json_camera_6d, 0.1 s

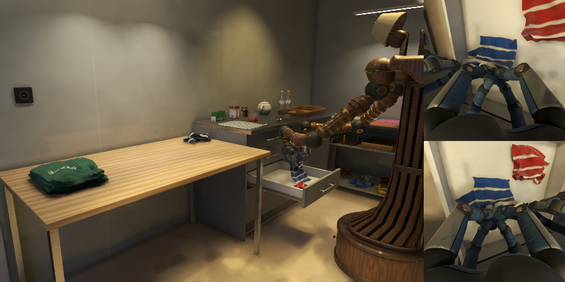R 723 151 2423, -16 98 -15, -99 -17 -2, 10, tips 0 -16 173, 12 -1 171, 1 14 172, -12 -1 171. L 645 168 2345, 36 86 37, 5 38 -92, 6, tips 0 13 173, 11 0 171, -1 -12 172, -9 3 171. Base. Camera 1319, 0 -98 -22
{"right": {"position": [0.723, 0.151, 2.423], "rotation": [0.049, -0.143, -0.988, -0.985, -0.170, -0.024], "gripper": 0.010, "thumb": [0.000, -0.016, 0.173], "index": [0.012, -0.001, 0.171], "middle": [0.001, 0.014, 0.172], "ring": [-0.012, -0.001, 0.171]}, "left": {"position": [0.645, 0.168, 2.345], "rotation": [0.933, -0.348, -0.097, 0.048, 0.384, -0.922], "gripper": 0.006, "thumb": [0.000, 0.013, 0.173], "index": [0.011, 0.000, 0.171], "middle": [-0.001, -0.012, 0.172], "ring": [-0.009, 0.003, 0.171]}, "base": [0.000, 0.000, 0.000]}

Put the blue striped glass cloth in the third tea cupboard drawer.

{"right": {"position": [0.704, 0.160, 2.441], "rotation": [0.055, -0.076, -0.996, -0.972, -0.234, -0.036], "gripper": 0.000, "thumb": [0.000, 0.003, 0.160], "index": [-0.015, 0.000, 0.152], "middle": [0.000, -0.015, 0.151], "ring": [0.016, 0.000, 0.150]}, "left": {"position": [0.627, 0.178, 2.364], "rotation": [0.955, -0.284, -0.087, 0.050, 0.444, -0.895], "gripper": 0.000, "thumb": [0.000, -0.007, 0.159], "index": [-0.015, 0.000, 0.151], "middle": [0.000, 0.016, 0.151], "ring": [0.017, 0.000, 0.151]}, "base": [0.000, 0.000, 0.000]}
